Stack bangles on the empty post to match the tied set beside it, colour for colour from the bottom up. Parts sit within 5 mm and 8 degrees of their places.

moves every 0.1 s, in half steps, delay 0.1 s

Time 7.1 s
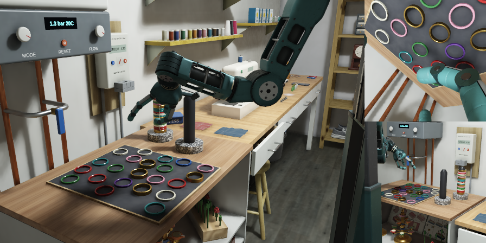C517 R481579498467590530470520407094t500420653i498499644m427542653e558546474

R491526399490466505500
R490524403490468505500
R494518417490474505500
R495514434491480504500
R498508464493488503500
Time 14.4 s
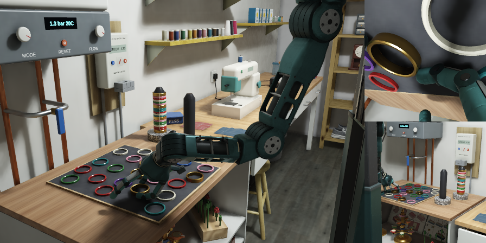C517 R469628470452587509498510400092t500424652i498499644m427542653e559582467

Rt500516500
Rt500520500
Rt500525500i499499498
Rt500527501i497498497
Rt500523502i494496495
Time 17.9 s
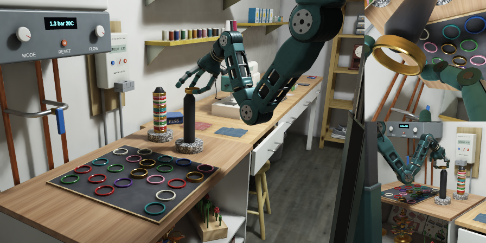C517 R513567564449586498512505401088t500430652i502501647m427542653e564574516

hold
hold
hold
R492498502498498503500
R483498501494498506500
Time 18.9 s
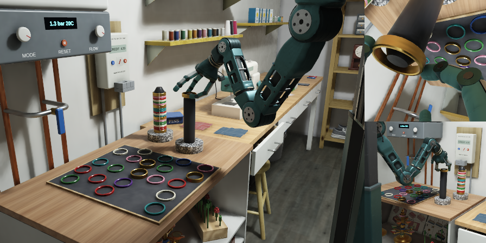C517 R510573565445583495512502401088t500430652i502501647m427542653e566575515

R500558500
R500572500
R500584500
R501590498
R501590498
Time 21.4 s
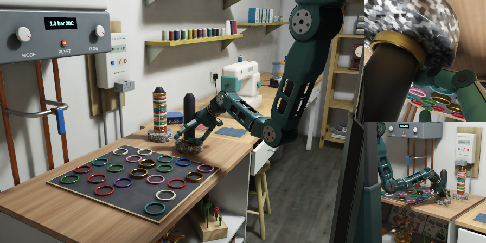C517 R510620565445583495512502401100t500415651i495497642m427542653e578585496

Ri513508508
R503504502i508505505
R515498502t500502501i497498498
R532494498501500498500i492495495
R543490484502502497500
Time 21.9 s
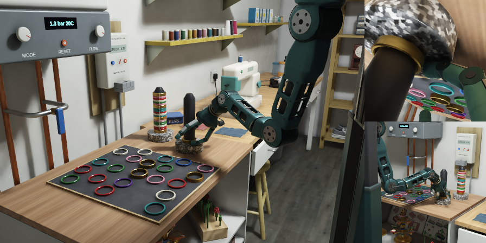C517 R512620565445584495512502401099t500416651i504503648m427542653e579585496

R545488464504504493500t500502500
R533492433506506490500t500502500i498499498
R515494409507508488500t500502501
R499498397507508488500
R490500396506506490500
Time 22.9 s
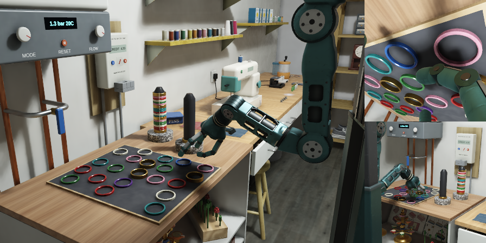C517 R516618522456590507504510401095t500419653i498499643m427542653e598588473

R481502400499494502500
R481500400498492499500
R481502400498492499500
R478506401497492501500
R476512408497494501500
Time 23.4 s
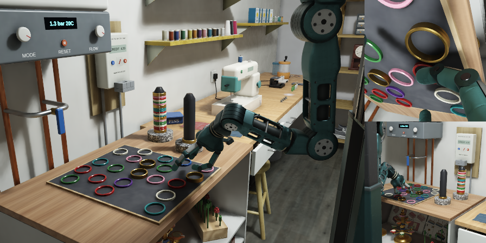C517 R511618495456589505508510401095t500419653i498499643m427542653e602587477

R474520431498494499500
R477526456
R486518480
hold
R500500500
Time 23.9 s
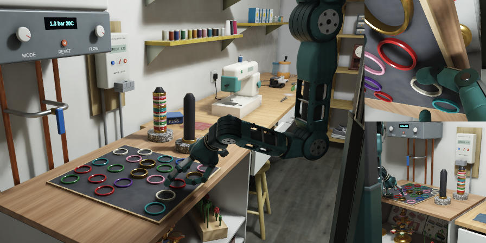C517 R506623482456590504511510401095t500419653i498499643m427542653e596588479

hold
R496500500
R478504498
R461510495
R465524496499500502500
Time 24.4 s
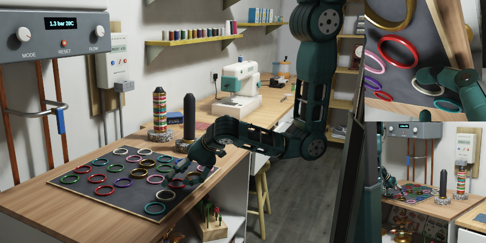C517 R503623482456590503512509401095t500419653i498499643m427542653e594588478

R482532499
R496524500
hold
hold
R500500500t500497499
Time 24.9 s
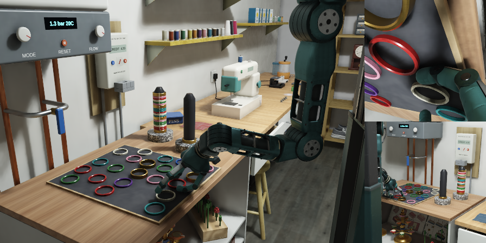C517 R500628481455589503512509401095t500419653i498499643m427542653e591588478

Rt500507500
Rt500508499
Rt500511500
Rt500513499
Rt500516499i500500501
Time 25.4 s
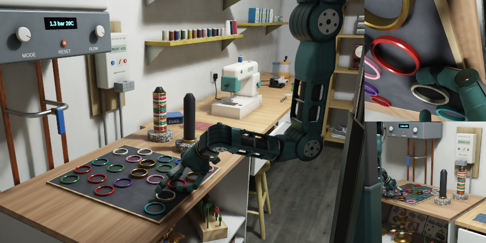C517 R499628481455589503512509401090t500426652i498499644m427542653e591588478

Rt500517500
Rt500517502
Rt500513505i498499499
Rt500510505i496498498
R500504500501500498500t500510505i495497497
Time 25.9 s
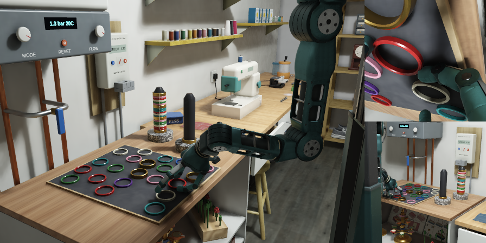C517 R499628481455589503512509401087t500429652i499500645m427542653e591588478

hold
hold
hold
R500498500
R500490500
R499474502
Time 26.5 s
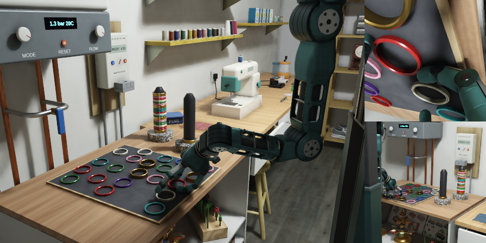C517 R499628481455589504512510401088t500428654i499499645m427542653e591588478

R499456509499500502500
R501436526498500503500
R503424546498498503500
R506424564499498506500
R506430576499498506500
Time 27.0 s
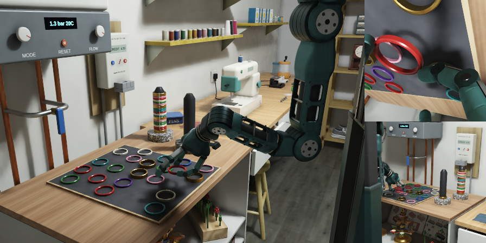C517 R500615487454589502512508401088t500429654i499499646m427542653e590588477

R510434581
R511434583499500502500
R512436582
R513436583502500501500
R516436582
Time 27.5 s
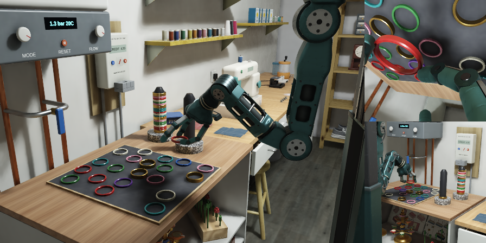C517 R502596508451587500513507401088t500429654i499499646m427542653e584588479

R516436582
R519436581
R519436581
R519440584
R520444587
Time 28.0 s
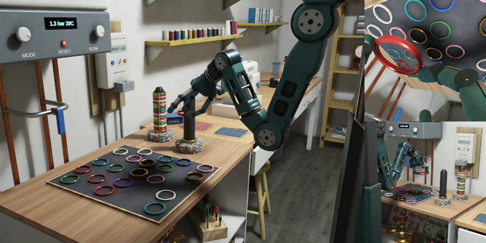C517 R506581528450587500513508401088t500429654i499499646m427542653e569584491

R521450590500502500500
R519456593
R516470594
R513486592501502498500
R509506571
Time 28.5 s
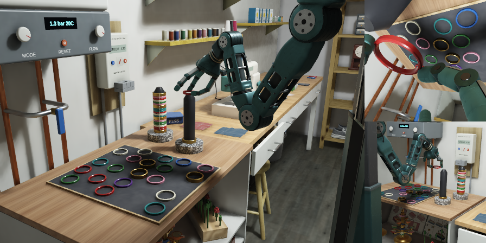C517 R512567555450587500513508401088t500429654i499499646m427542653e562576512

R505518545502502501500
R502516520
hold
hold
hold
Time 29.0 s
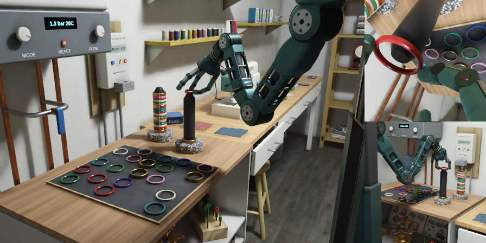C517 R514569566451587501512508401088t500429654i499499646m427542653e564574516

hold
hold
R489506498502500497500
R481514496503500495500
R484522495
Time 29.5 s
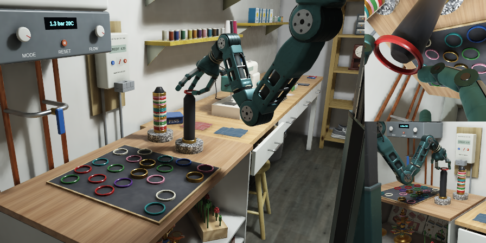C517 R512570566452588502512509401088t500429654i499499646m427542653e564575516

R494530499
R498538499
R501548498502500501500
R500564500
R500578500
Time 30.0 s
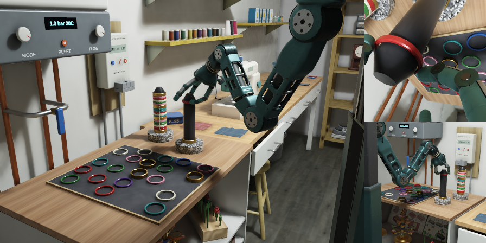C517 R511580565453588503512510401088t500429654i499499646m427542653e566578510

R500586500
R500590500
R500590500
R501588498
R501580498
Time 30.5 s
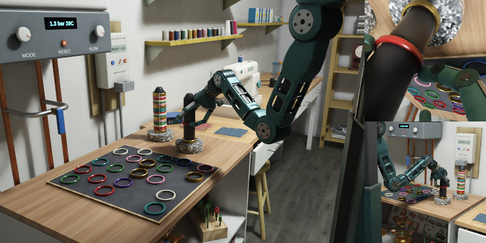C517 R511604565453588503512510401088t500429654i499499646m427542653e574584499

R500568500
R500548500
R501530498
hold
R500502500
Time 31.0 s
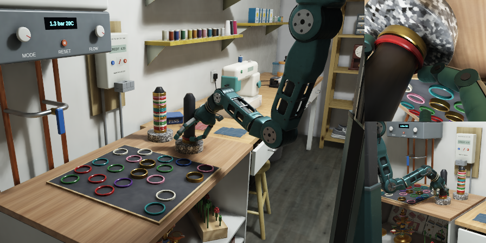C517 R511618565452588503512510401088t500429654i499499646m427542653e578586494

hold
hold
hold
hold
Rt500489498i498499497
Rt500485496i497499496
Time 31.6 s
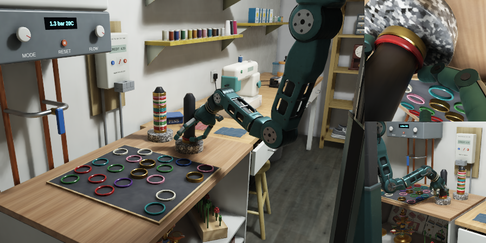C517 R511618565452588503512510401088t500428654i499499646m427542653e578586494

Rt500481493i498499496
Rt500487495i500500499
Rt500496499i501501501
Rt500505503i501501502
Rt500509504
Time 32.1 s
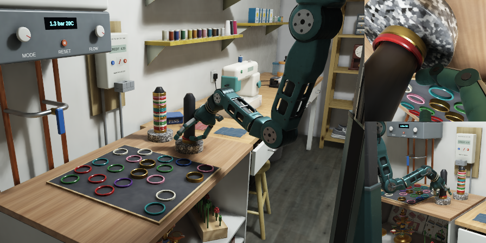C517 R511618565452588503512510401102t500409649i497498642m427542653e578586494

hold
Rt500505501i500500501
hold
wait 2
R516496500
R533494499500502500500
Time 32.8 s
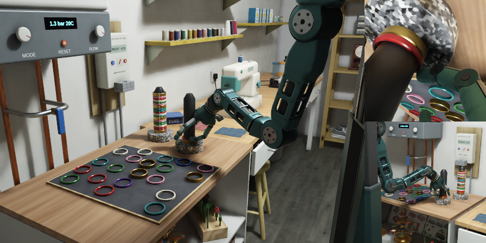C517 R511618565452588503512510401095t500419652i498499644m427542653e578586494

R545490483498506499500
R544488461499508497500
R525488431499512497500
R500492407499514497500
R478498401500514496500
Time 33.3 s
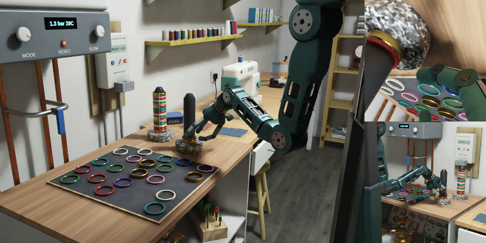C517 R520615557454588506506509401095t500419652i498499644m427542653e584588485

R463502403499512497500
R452502408498508499500
R446502411498504499500
R439504415
R436506417
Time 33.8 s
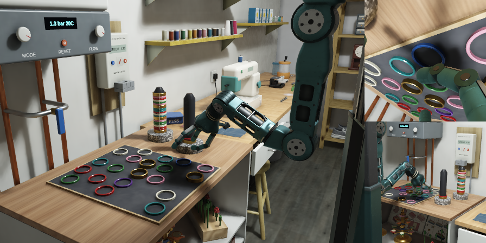C517 R510615532456589510496510401095t500419652i498499644m427542653e589588478

R432506419
R428504422500496500500
R426504425499494502500
R428504426499494502500
R427504428498492499500
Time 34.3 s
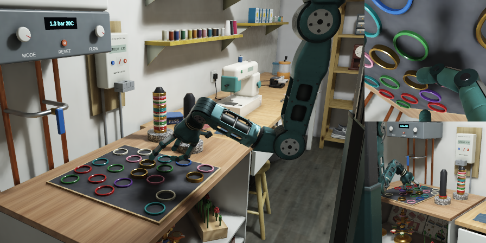C517 R492616510456589510498510401095t500419652i498499644m427542653e579587479

R424502429498492499500
R424502429499492502500
R424504429499490502500
R424504429500490500500
R427504428500492500500
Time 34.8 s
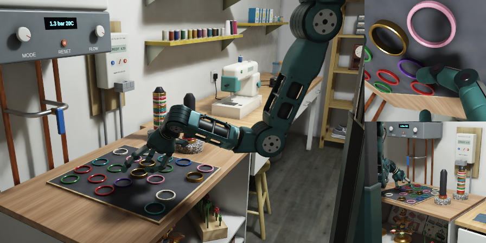C517 R471617490456589506505510401095t500419652i498499644m427542653e562583475

R428508429498492499500
R432512434497494501500
R445518448499496502500
R462522466
R480514483
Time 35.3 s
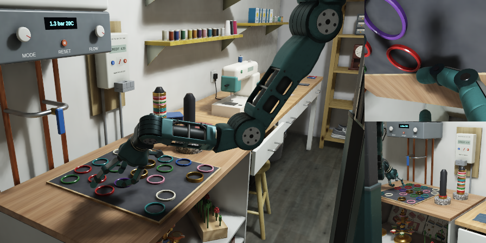C517 R453620473456590504511509401095t500419652i498499644m427542653e545575467

hold
hold
hold
hold
R487502499
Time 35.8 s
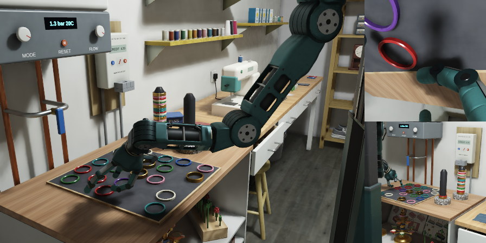C517 R450622470455589503511509401095t500419652i498499644m427542653e542573466

R473506498
R467514497500498500500
R469524498
R480526498
R492522498
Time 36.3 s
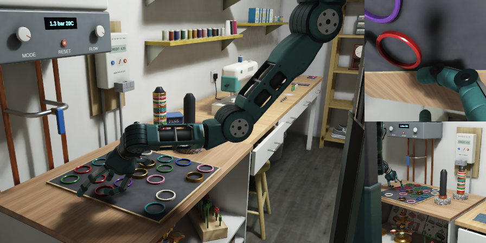C517 R444625470455589503512509401095t500419652i498499644m427542653e536568465

R498514499
hold
hold
Rt500512501
hold
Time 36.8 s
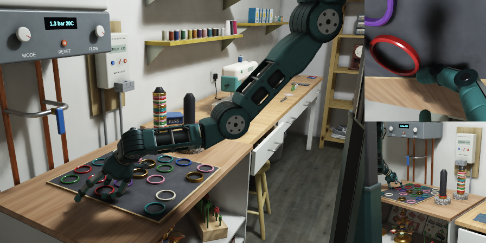C517 R443628470455589503512509401095t500419652i498499644m427542653e534566465

Rt500513500i501500500
Rt500513499
Rt500514499i500500499
Rt500518499i499500498
Rt500520500i498499497
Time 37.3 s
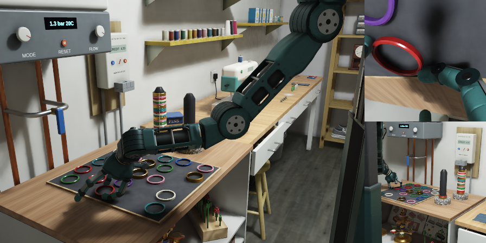C517 R443628470455589503512509401087t500429651i500500645m427542653e534566465

Rt500521503i496498497
R503504499t500516504i493496496
Rt500511505i491495495
hold
hold
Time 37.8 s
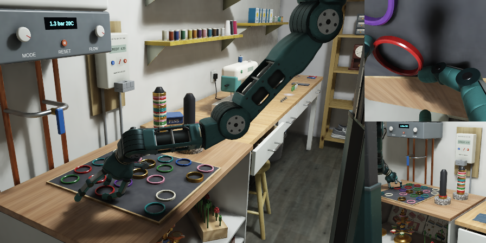C517 R443628470455589503512509401088t500429653i499499645m427542653e534567465

R500498500
R499490502t500509499i499499499
R500472504t500509498i498499498
R505452510t500508497i497498496
R520434526498500503500t500512498i495497494
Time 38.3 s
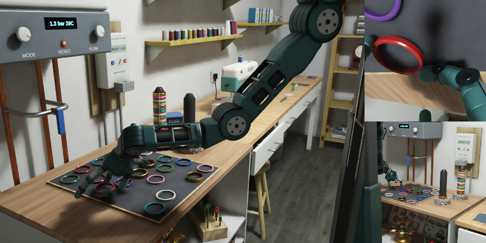C517 R443624470455589503512509401087t500430651i500500646m427542653e535567465

R535426547499500506500t500513501i493496493
R546432563499500506500t500515504i491495492
R553440571498498503500
R556446578498498503500
R555450580
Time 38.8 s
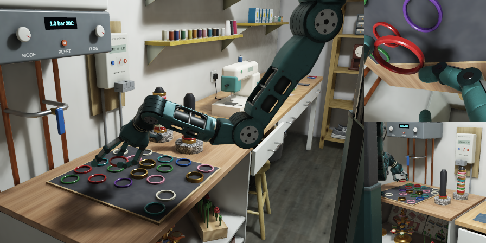C517 R454607485452587501513508401086t500430652i500500644m427542653e546576472

R556452578t500507501i496498499
R558454579t500509502i494497499
R558454579t500510502i493496498
R559456580t500512503i491495496
R559454580t500513502i489494492
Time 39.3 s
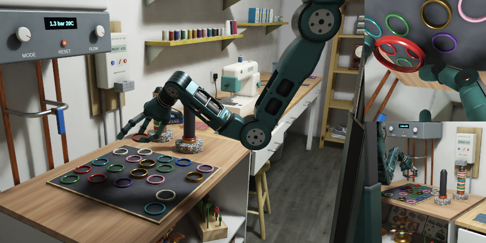C517 R470594506451587501513508401086t500430652i500500647m427542653e555581481

R558454579t500515502i490494491
R556454578
R557454581
R557454581t500508499i500500497
R558454579t500510499i501501498
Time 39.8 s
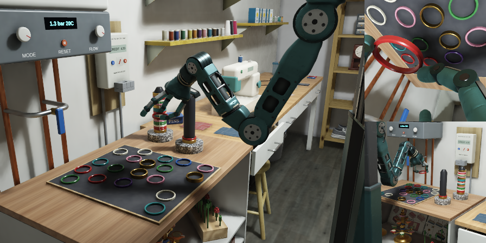C517 R486581528451587501513508401088t500429653i499499646m427542653e558581490

R558456579t500512498i502501498
R558458582t500512499i497498496
R558460582t500511501i491495493
R558464582500502500500t500509504i488493491
R558472582
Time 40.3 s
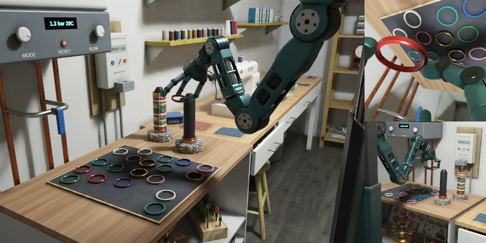C517 R502570549451587501513508401088t500432651i504502647m427542653e558577505

R558482579501502498500
R545498562
R529512541502502501500
R514512520
hold
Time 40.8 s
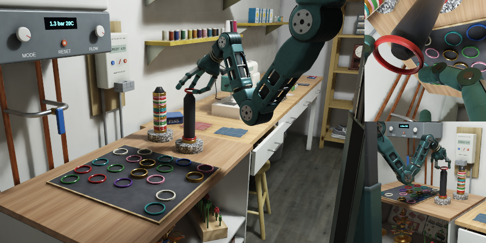C517 R513569566451587502511508401087t500429653i500500644m427542653e564574516

hold
hold
R489506496499500497500
R480512495
R483520497499500497500
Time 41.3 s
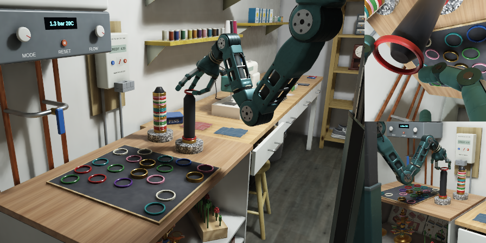C517 R512570565452587502511508401087t500429653i500500644m427542653e564575516

R494528499
R498536499
R501544498
R501560498
R500574500
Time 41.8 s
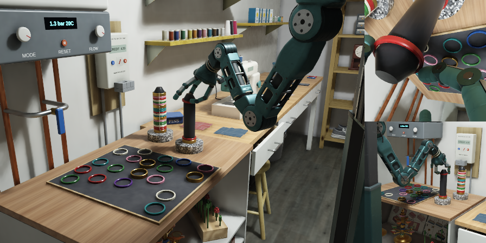C517 R511579565452588501511508401087t500429653i500500644m427542653e566577511

R500584500
R500586500
R500588500
R501586498
R501576498
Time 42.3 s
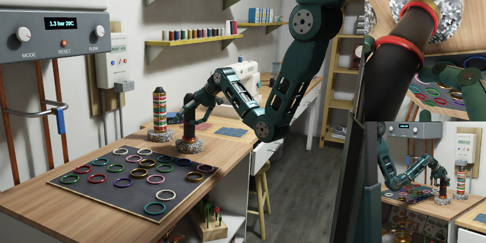C517 R510602565452588501511507401087t500429653i500500644m427542653e573583500

R500564500
R500546500
R500528500
R500512500
R500504500
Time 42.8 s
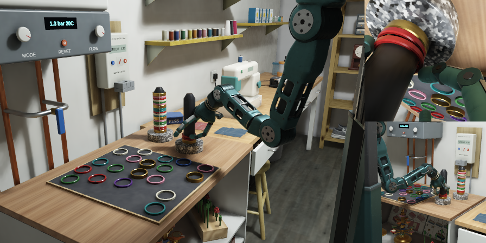C517 R511615565452588501511508401087t500429653i500500644m427542653e577585495

hold
hold
Rt500495500i497498500
Ri496497500
Rt500496501i494497500
